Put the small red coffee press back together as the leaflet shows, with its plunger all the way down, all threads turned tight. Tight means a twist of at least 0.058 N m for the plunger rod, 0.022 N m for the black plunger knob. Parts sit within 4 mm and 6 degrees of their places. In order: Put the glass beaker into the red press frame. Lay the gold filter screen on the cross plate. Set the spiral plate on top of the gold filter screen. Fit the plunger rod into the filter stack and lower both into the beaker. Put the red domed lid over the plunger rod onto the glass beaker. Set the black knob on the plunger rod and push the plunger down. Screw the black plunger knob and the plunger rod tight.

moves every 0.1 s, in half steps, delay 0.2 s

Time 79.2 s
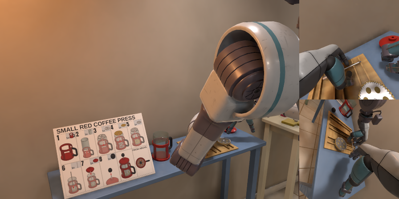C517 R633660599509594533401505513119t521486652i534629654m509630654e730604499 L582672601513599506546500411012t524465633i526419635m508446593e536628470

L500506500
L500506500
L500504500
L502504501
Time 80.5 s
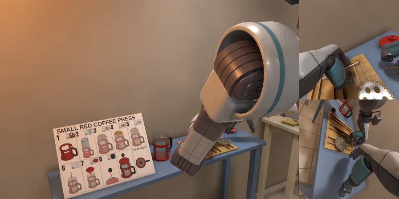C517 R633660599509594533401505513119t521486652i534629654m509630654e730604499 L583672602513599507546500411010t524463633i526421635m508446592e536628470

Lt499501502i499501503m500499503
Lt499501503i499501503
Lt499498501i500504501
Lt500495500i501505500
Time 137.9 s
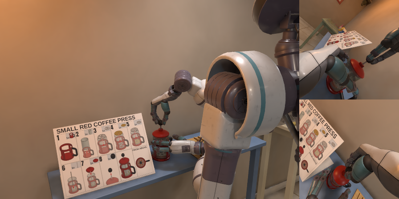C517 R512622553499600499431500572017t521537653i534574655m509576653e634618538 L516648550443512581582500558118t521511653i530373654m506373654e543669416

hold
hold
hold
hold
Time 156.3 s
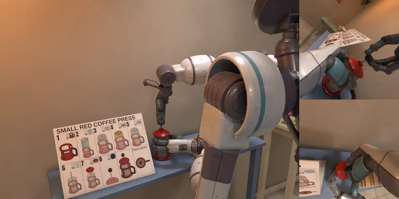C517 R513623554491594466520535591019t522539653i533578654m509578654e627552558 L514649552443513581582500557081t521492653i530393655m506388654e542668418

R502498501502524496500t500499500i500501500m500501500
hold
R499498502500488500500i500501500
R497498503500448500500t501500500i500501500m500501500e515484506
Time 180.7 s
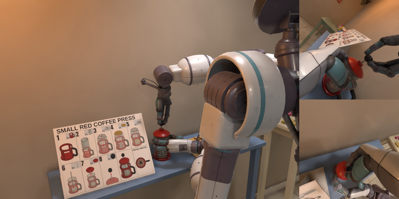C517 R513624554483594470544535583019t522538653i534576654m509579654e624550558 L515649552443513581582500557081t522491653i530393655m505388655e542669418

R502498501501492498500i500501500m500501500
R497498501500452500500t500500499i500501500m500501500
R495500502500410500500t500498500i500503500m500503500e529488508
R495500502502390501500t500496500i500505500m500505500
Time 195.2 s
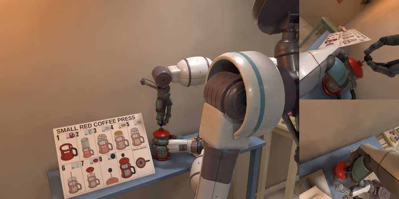C517 R513624554483594470546534582021t521537653i534579654m509579654e624554557 L514649552443513581582500557081t521491653i529393654m506388654e542669418

R493498501500390500500t500498500i499502500m500502500
R494500499501388503500t500497500i499503500m500503500e533490510
R493504497499392502500i500502500
R494500498499394502500e524488506
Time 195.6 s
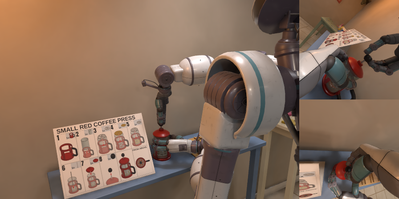C517 R513623554505594466488534593025t521536653i533581654m509580654e629551559 L515649552443512581582500557081t521491653i529393654m506388654e542668418

R495498496499396502500t500499500m500501500
R495498496501400503500t500498500i501501500m500502500e512502503
R498504495499404502500
R498500495499404502500i501502500
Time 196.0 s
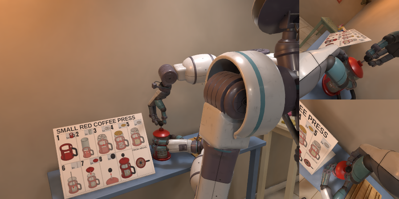C517 R512623554527594479427534559029t521533653i533582654m509583654e632550560 L514649552443513581582500557081t521491653i529393654m506388654e542668418

R498500495499404502500t500501501i500501501m500500501e494522498
R500502496500404500500t500502500
R502500494500404500500t501508499i499497500m500497499
R503502493498404499500t500503500i500498500m500497500e475522494
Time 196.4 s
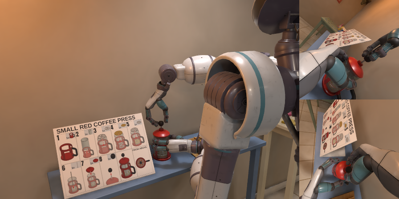C517 R512623554534594502406534497032t521532653i534584654m509584654e631555559 L514649552443513581582500558081t521491653i529393654m506388654e542668418

R502502494498402499500t500504500i500495500m500495500e469516491 Li501514500m499505500
R502500496501412498500t500499500i500496500
R502498496501448498500t500498500i500495500m500495500
R501500498t500501500i500499500m500499500
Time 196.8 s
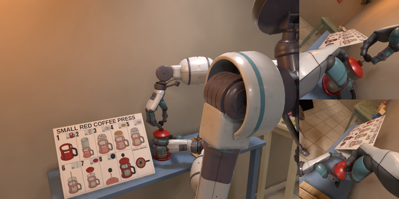C517 R513624553524594523430534437024t522537653i534581655m509580655e626559558 L515649552443513581582500558081t521491653i530393655m506388654e543669418

Rt501513497i500496499m500496498
Rt502522494i499491497m500492496
R500502500500508500500t502525492i498488496m499489495
R497510503500530500500t502522493i498488496m499489495
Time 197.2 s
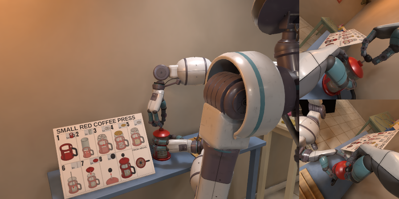C517 R512623553521594527441534427020t522538653i534579655m509578654e624559557 L515649552443513581582500558081t522491653i530392655m506388654e542669418

R496516505500552500500t502523492i498487496m499488495e516498504
R498516506500560500500i498488496m500489496e519494506
R499514506500562500500e521494507
R499514506500562500500e521494507
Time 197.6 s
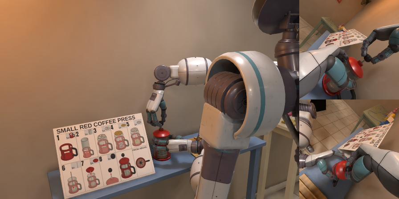C517 R512624553528594521424534445018t521538653i534577654m508576653e627558558 L515649552443513581582500557081t521491653i530392655m506388654e542669418

R499514506499562502500e519492506
R499514506499562502500e519490506
R501514507500564500500
R501514507500564500500
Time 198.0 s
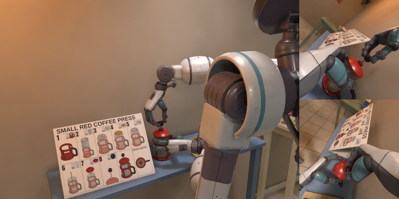C517 R512624554534594507408534483018t521538653i534576654m509576653e630555559 L514649552443513581582500557081t521491653i530392655m506388654e542669418

R501514507500562500500
R501514507500562500500e508490501
R501514507500562500500e506488501
R504514506500562500500e504490500
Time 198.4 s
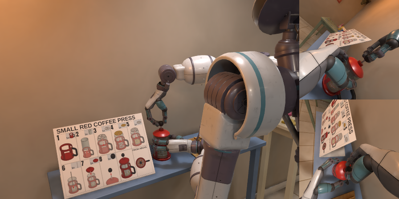C517 R512624554533594491410534525018t521538653i534576654m509576653e632552560 L514649552443513581582500557081t522491653i530392655m506388654e542669418

R504514506500562500500e502494501
R504514506502564501500t504526492i498490497m500491497e500496500
R505514504502564501500e496498500
R505514504500564500500e492498499
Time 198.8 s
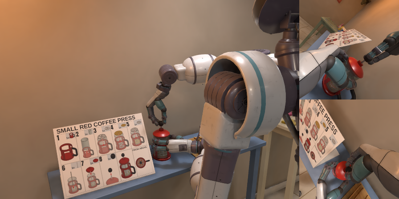C517 R512624554525594477429534562018t520537653i533575654m509576653e632550560 L514649552443513581582500557081t522491653i530393655m506388654e542669418

R505516504500562500500e490500498
R505516504501562498500e486502496
R506516502501564498500e484504496
R506516501501564498500e484506496
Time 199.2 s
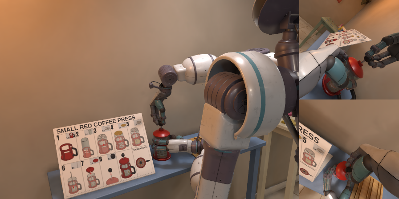C517 R512624555512594468463534587018t517537652i533574654m509576653e630549559 L514649552443513581582499557081t521491653i530393655m505388654e542669418

R508516501501564498500e483508495
R506516501498564499500e483510495
R506516501498564499500
R507516499499562497500
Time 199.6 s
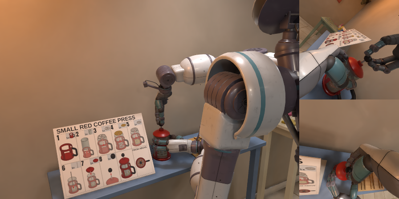C517 R513624555497594466506534594017t516537652i533574653m509576654e627549558 L515649552443513581582499557081t521491653i530393655m505388654e542668418

R505516498501556498500t511526492i499493497m499489495
R499502502500488500500t509526493m499489496e504498502 L499502502500500500500
R497502503
hold
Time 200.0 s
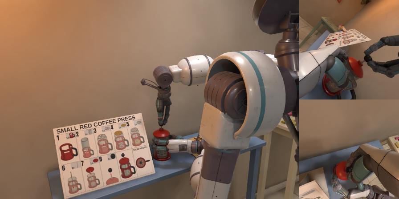C517 R513624555484594469539534585017t514538652i533573653m509577653e625550558 L515649552443513582582499557081t521491653i530393655m505388654e542669418

Lt502481499i498514499m501506500
Rt506524492i498490497
R499506502500502500500
R502510501500506500500
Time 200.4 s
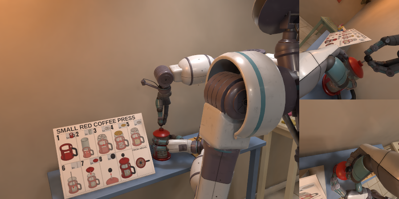C517 R513624555489594467526535590017t517539653i534575653m509577654e626550558 L514649552444513582582499557081t522491653i530393655m506388654e542669418

R503516499501514498500
R503516499501522498500
R501516498499528497500
hold
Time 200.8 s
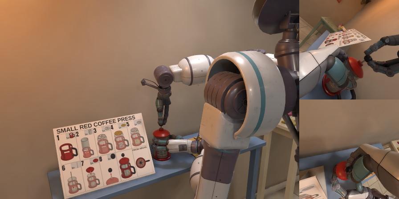C517 R513624555488594468532534588017t515538652i534574653m509577654e625550558 L515649552443513582582500557081t522491653i529393654m506388654e542668418

R501514498500508500500
hold
hold
R500510500t507518495i499495498m499492497 Lt501487500i500510500m500504500
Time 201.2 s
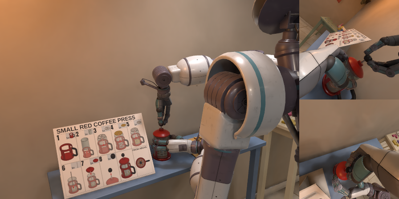C517 R513624555484594470541534585017t513538652i533573653m509577654e624551558 L515649552444513582582500557081t522491653i529393654m506388654e542669418

R499504502t502505499i500499499m500498499 L500502500501500498500t500496500i500503500m500501500
Rt500499500i500501500m501500500 Lt500501500i500499500m500499500
R500504500m500501500
R500502500t501500500i500501500 Li499499500m500499500
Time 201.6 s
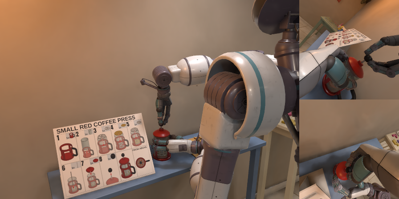C517 R513624555485594469541534585019t513537652i534574653m509578654e624551558 L515649552444513582582499557083t522493653i530392654m506387654e542669418

Rt501500500i500501500m500501500 Lt500501500m500499500
Rt501497500i500504500m500503500 Lt500503500i500497500m500496500
R500498500t504493500i500510501m500508500 Lt500509500i500492500m500493500
R503480499t507489500i500515501m500512500 Lt500511500i501489500m500491500
R507458499502498501500t506499501i500504501m500502501e510470502 L501500498t500511500i500489500m500490500
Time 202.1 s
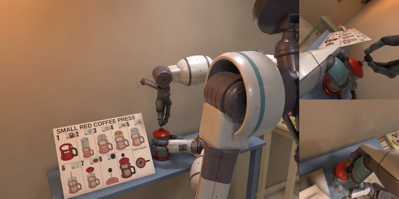C517 R513624555485594470541534584024t513534652i534577653m509581654e624551558 L515649552444513582582499557088t522495653i529389654m506384655e542669418

R521442496510490502500t504500501i500502501m500501501e525454506 L510498487t500507500
R538440492520484504500t502499500i500502500m500501500e545448511 L518496473i500497500m500497500
R550456491525480506500t501493500i500508500m500507500e558456512 L527494462m500501500
R551470491525476506500t501500500i500501500m499500500 L531488457m500502500
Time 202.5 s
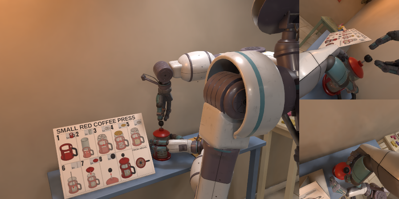C517 R516615555485595474537530588036t520529653i534585655m509587655e629543559 L516649550444513582582499557113t522508653i529376654m506373655e543669415

R551484491526474505500t501499500i500502500m500501500 L539488445m500502500
R551488491528476505500t501499500i500501500m500501500 L545486434e516500446
R551486491528476505500t500493500i500506500m500506500 L546480433e514498447
R551486491528476505500t500498500i500501500m500501500 L543480436e515498450
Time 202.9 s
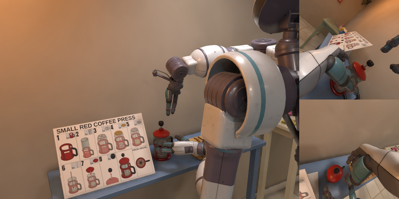C517 R527609554483598491520513597043t521527653i534590655m509590655e642536561 L523646540444513582582499557113t522508653i530376655m506375655e546668406

R551486491527476507500t500497500i500503500m500503500 L535486449
R551490491525476506500i500501500m500501500e561476500 L523492466
R549488492526478505500t500495500i500505500m500505500 L510496487
R544490493524480504500t500499500i500501500m500501500 L502500496
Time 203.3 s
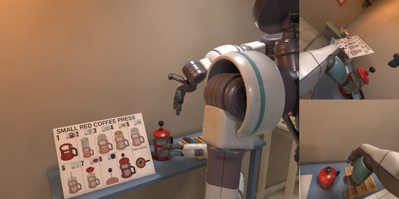C517 R537606552478597508502492600051t521522653i534593655m509593655e655531561 L531643527444513582583499556113t522508653i530376655m506375655e549668397

R533494494518484503500t500496500i500504500m500503500
R523496497512490503500t500494500i500506500m500506500
R512498498506494502500t500491500i500509500m500509500
hold
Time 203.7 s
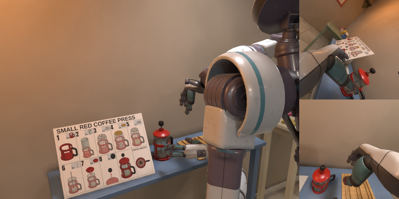C517 R546604551474594520489476597057t521519653i534597655m509597655e664528561 L532642526444513582582499557113t522508653i530376655m506375655e549668397

hold
hold
hold
hold
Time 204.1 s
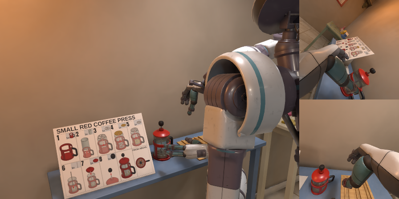C517 R546603551472594521488475596073t521511653i534605655m509605655e665529561 L532642526444513582582499557113t522508653i530376655m506375655e549668397

hold
hold
hold
hold
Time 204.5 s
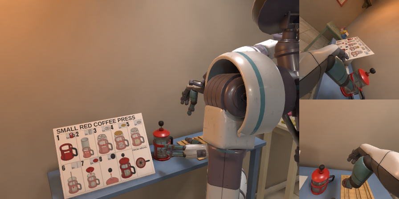C517 R546603551472594521488475596073t521511653i534605655m509605655e665529561 L532642526444513582582499557113t522508653i530376655m506375655e549668397

hold
hold
hold
hold
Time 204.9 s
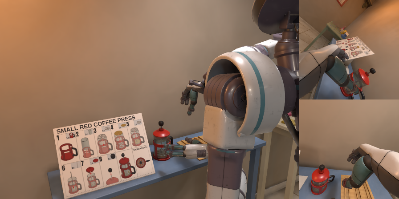C517 R546603551472594521488475596073t521511653i534605655m509605655e665529561 L532642526444513582582499557113t522508653i530376655m506375655e549668397

done
